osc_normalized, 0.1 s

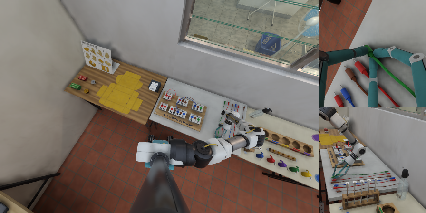R 180 -587 19, -64 22 -73, 69 -24 -68, 7, tips 0 -15 201, 6 4 200, -5 4 199. Base. Camera 30 -9 1209, 36 3 -93, 8 -100 -1

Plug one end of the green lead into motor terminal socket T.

[0.001, -0.001, 0.015, 0.000, 0.000, 0.000, 1.00, 0.000, 0.000, 0.000, 0.000, 0.000, 0.000, -0.006, 0.000, 0.004, 0.000, 0.000, 0.000]
